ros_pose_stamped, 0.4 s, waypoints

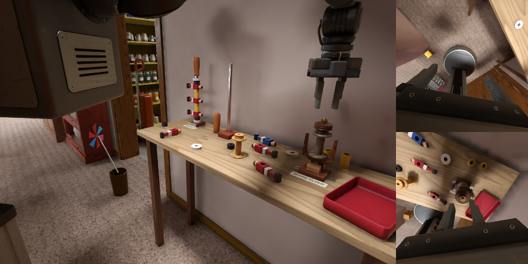R 379 -636 958, 0 0 -100, -9 -100 0, 33. L 314 38 1068, 0 0 -100, 0 -100 0, 110. Camera -251 -378 1081, 93 15 -33, 16 -99 -1
right_pose: {position: {x: 0.3788, y: -0.6355, z: 0.9579}, orientation: {x: 0.999, y: -0.043, z: -0.001, w: 0.000}}
right_gripper: {position: 0.0329}
left_pose: {position: {x: 0.3143, y: 0.0382, z: 1.0677}, orientation: {x: 1.000, y: 0.000, z: 0.000, w: 0.000}}
left_gripper: {position: 0.1100}

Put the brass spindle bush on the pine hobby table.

right_pose: {position: {x: 0.3781, y: -0.6389, z: 0.9123}, orientation: {x: 0.999, y: -0.043, z: -0.001, w: 0.001}}
left_pose: {position: {x: 0.3144, y: 0.0381, z: 1.0676}, orientation: {x: 1.000, y: 0.001, z: 0.000, w: 0.000}}
